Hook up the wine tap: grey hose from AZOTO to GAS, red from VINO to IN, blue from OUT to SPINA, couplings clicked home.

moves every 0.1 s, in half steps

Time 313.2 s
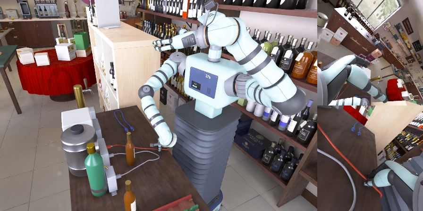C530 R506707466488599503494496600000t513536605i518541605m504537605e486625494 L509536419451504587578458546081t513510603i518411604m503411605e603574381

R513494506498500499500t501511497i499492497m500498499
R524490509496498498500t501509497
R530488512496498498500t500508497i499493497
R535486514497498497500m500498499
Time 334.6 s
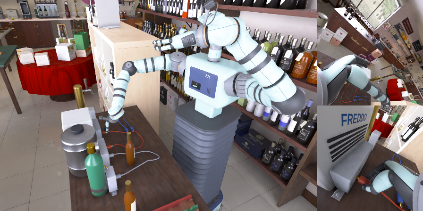C530 R421696495474593476469516594011t513526604i517550606m503548605e459605537 L509535420451504587578458546081t513510603i518411604m503411605e603574380

R498496499t501518494i499487495m501494497
R495496497t502522491i499484493m501493496
R492496494
R485498489t502523491i500483493m500492497
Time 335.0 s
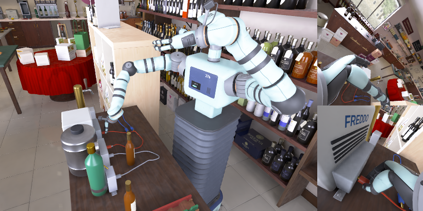C530 R420696495474593476469516594010t513526604i516550606m504548605e459605536 L509535420451504587578458546081t513510603i518411604m503411605e603574380

R477498483i501482493
R479496484499500502500
hold
hold
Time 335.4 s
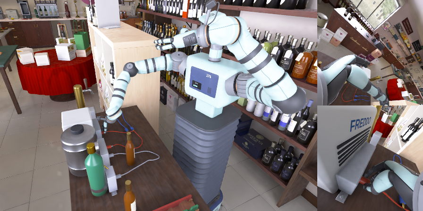C530 R418696494473593476470515594009t511528604i523549606m502549606e459606534 L510535420451504587578458546081t513510603i518411604m503411605e603574381

Ri494484493m502490495
R490500489
R499500497
R508500506
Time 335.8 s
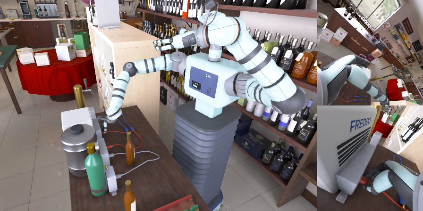C530 R418696494473593476469515594010t511528604i518550606m502550606e459606535 L509535420451504587578458546081t513510603i518411604m503411605e603574380

R508500506
R506500505
hold
hold
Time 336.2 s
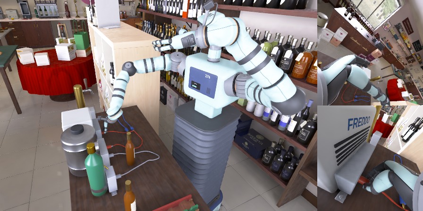C530 R419696494473593476469515594010t512527604i518550606m503549606e459605536 L508536419451504587578458546081t513510603i518411604m503411605e603574380

Rt501517494i499487495m501493497
R505496503t500506498i500496498m500498499
Rt499500500i500501500m500501500
R505494504t500499500i500502500m500502500
R508486506t500499500i500502500m500502500
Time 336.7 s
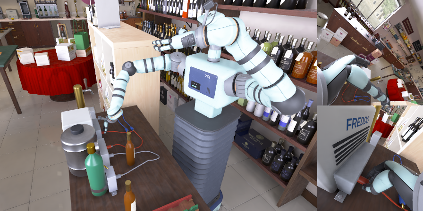C530 R419696495473593476469515594013t512525604i518552606m503550606e459605536 L508536419451504587578458546081t513510603i518411604m503411605e603574381

R509474509t500498500i500502500m500503500
R507460508498498499500t500495500i500506500m500507500
R506448501495498497500t500494500i500507500m500508500
R516444485493496497500t500497500i500505500
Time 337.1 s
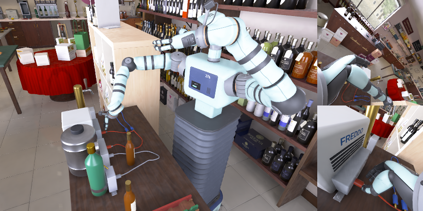C530 R421688496474593473468518593023t512521604i518557606m503556606e458598541 L509535419451504587578458546081t513510603i518411604m503411605e603574381

R529448470491494496500m500503499
R543470449491494496500
R553492434491496496500
R555506428494496495500e505524456
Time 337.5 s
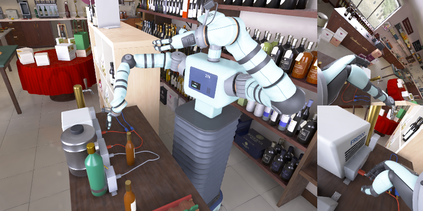C530 R429681485478591466465525590026t512520604i518559606m503559605e458595538 L509535420451504587578458546081t513510603i518411604m503411605e603574381

R555516428494496495500e507528451
R552522436491496496500e509528451
R546522444490494498500e510528460
R535516459492494498500e508524473
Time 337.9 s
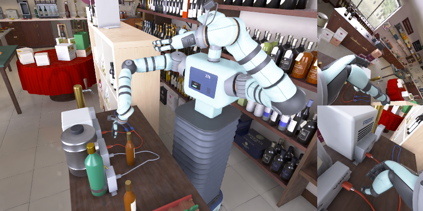C530 R441686469482590460462531587026t512520604i518559606m503559605e460601528 L509536419451504587578458546081t513510603i518411604m503411605e603574380

R522508472493496497500
R511502485
hold
R501498503
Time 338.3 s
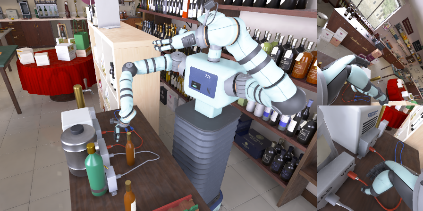C530 R444688465484589457461534586026t512520604i518559606m503559605e461603526 L509535419451504587578458546081t513510603i518411604m503411605e603574381

hold
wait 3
R498496504
hold
hold
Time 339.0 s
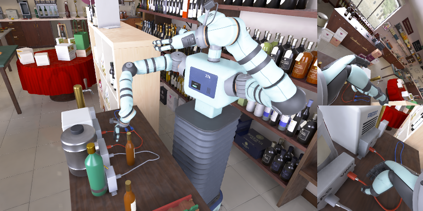C530 R443688465484589457461534586026t512520604i518559606m503559605e460603526 L509535419451504587578458546081t513510603i518411604m503411605e603574381

hold
R493508497
R484520492
R482524492
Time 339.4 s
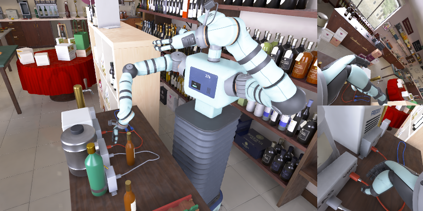C530 R441691464484589457461534586026t512520604i518559606m503559605e461605525 L509535419451504587578458546081t513510603i518411604m503411605e603574381

R483524494
R486522496497500501500
R490518498
R494510499
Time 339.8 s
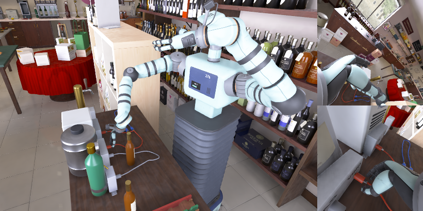C530 R438696463484589457461535585026t512520604i518559606m503559605e462609523 L509536419451504587578458546081t513510603i518411604m503411605e603574380

hold
hold
hold
R500498500502500501500t501505500i500493499m500496500
R498500499
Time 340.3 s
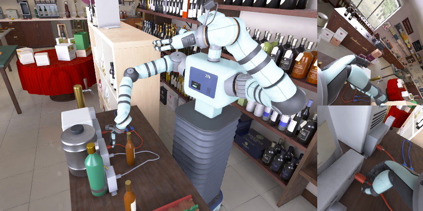C530 R437696462484589457461534586022t512522604i518556605m503557605e463610522 L509535419451504587578458546081t513510603i518411604m503411605e603574380

Rt500505500i500494500m500496500
Rt500504500i500496500m500495500
Rt500504500i500501500
Rt500504500m500495500
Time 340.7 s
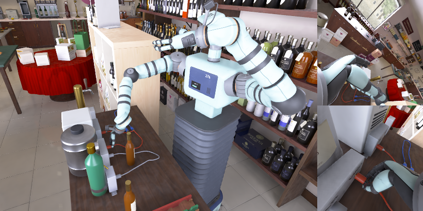C530 R437697462484589457461534586013t513527604i518553605m503552605e463610522 L509535419451504587578458546081t513510603i518411604m503411605e603574381

Rt500504500m500495500
Rt500504500m500495500
R500496500t500499500m500495500
Rm500495500
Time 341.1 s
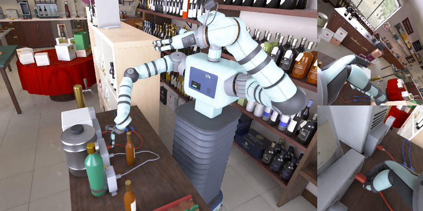C530 R437696462484589457461534586009t512529605i518554605m503547605e463610521 L509535419451504587578458546081t513510603i518411604m503411605e603574380

R497496501m500495500
R496498500t501506498i500497499m500499499
R493498497t502515495i499491497m501496497
R489498495t504524490i499486495m501493495
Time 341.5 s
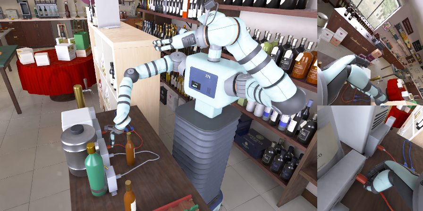C530 R436696462484589457461534586006t510530604i518552604m503546605e463611521 L509535419451504587578458546081t513510603i518411604m503411605e603574380

R483496494t506530486i499483493m501490494
R479498493t507530485i499482492m501489494
Rm501489494
R485498495
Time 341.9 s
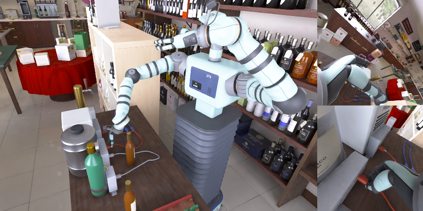C530 R435696461484589458462534586005t507532603i515551604m505547606e464611520 L510535420451504587578458546081t513510603i518411604m503411605e603574381

hold
hold
R497498501
R506498505
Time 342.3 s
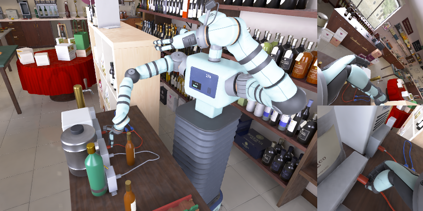C530 R435696461484589458461534586005t507532603i515551604m504547606e464611520 L509535419451504587578458546081t513510603i518411604m503411605e603574380

hold
R503498503
hold
hold
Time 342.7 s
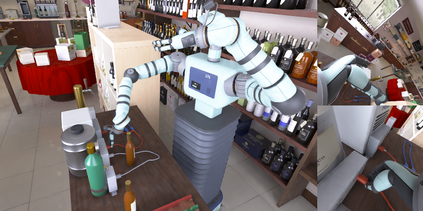C530 R435696461483589457461534586005t508532603i515551604m505547606e463610521 L509536419451504587578458546081t513510603i518411604m503411605e603574380

Rt507523490i502486495m499490495
Rt507521491i502488496m499491496
R504498502
Ri500487496
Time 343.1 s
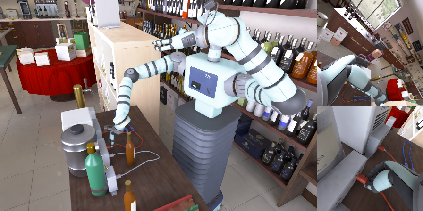C530 R436696461483589457461534586005t509532604i518552605m503546606e463611521 L509535419451504587578458546081t513510603i518411604m503411605e603574380

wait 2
Rt505518493i499488496m501493496
R501496503t504507497i499496498m501501498
Rt503493500i499504500m501508499
R501494503t502488501i499506500m500509500
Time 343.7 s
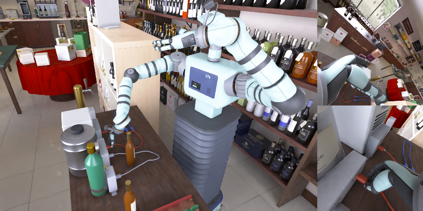C530 R436696462483589457461534586011t511529603i518554605m503551605e463610521 L509536419451504587578458546081t513510603i518411604m503411605e603574380

R503484508t503488501i500507500m500511500
R506474511t502491501i500504501m500507501
R506460511500502500500t501497500m500503500
R506448511501504503500
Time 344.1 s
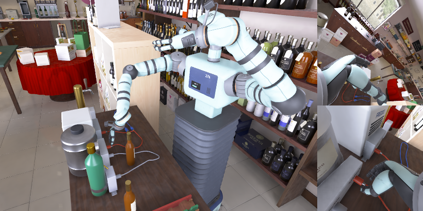C530 R436689463482589457462534586028t513519604i518559606m503559605e462606523 L509535419451504587578458546081t513510603i518411604m503411605e603574380

R498436519501506503500t499501500i500499500
R488430530501506503500
R479438545501506503500
R472450555
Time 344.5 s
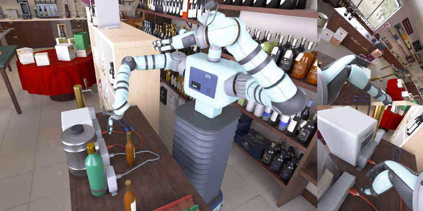C530 R433676471478589459465532588026t512520605i518559606m503558605e459596530 L509536419451503587578458546081t513510603i518411604m503411605e603574380

R478464547500502500500
R487474534
R494484517
hold
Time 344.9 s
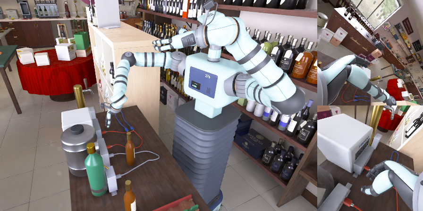C530 R430671477478588459465533588026t512520605i518559606m503558605e458591538 L509535420451504587578458546081t513510603i518411604m503411605e603574380

R502498501
hold
hold
R508502502499500497500
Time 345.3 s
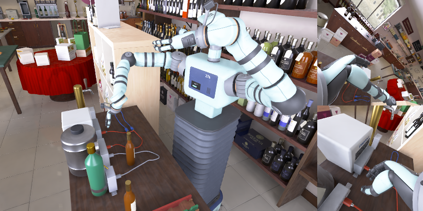C530 R430672477479589459466533588026t512520605i518559606m503558605e458591538 L509536419451504587578458546081t513510603i518411604m503411605e603574380

R522514499495502491500
R543528493490504480500
R565538488484508468500
R586546485480510458500e499532511
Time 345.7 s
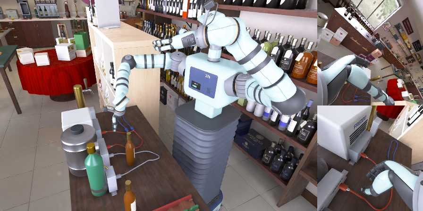C530 R442679475493587451477546586026t512520605i518559606m503558605e458596540 L509535419451504587578458546081t513510603i518411604m503411605e603574380

R606548481476514447500e500538513
R622542475471522438500e502552519
R635530470468530430500e505560527
R638512463465538424500e508562530
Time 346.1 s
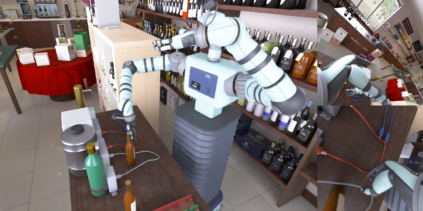C530 R471688467520570432520565573026t512520605i518559606m503558605e458606544 L509535419451504587578458546081t513510603i518411604m503411605e603574381

R634490458465548418500e512568536
R616468454467558414500e517572543
R590452453470566411500e524570548
R560442457476574409500e529570551
